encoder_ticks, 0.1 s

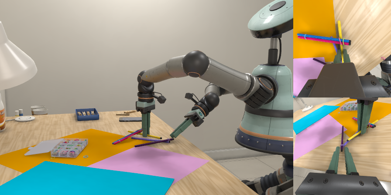R joints 80 -18 -95 90 -149 53 85, 339 324 31, 39 75 -54, 74 -60 -30, 16. L joints -48 128 38 93 115 -73 23, 457 350 24, -1 0 -100, -6 -100 0, 7. Torso joints 127. Camera -229 1531 417, 49 -85 -17, -87 -50 0
2963,1847,968,3071,357,2646,3015,16,1500,3507,2475,3111,3353,1218,2305,7,127

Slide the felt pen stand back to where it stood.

2956,1835,963,3048,353,2633,3010,16,1504,3500,2470,3111,3353,1222,2326,0,127
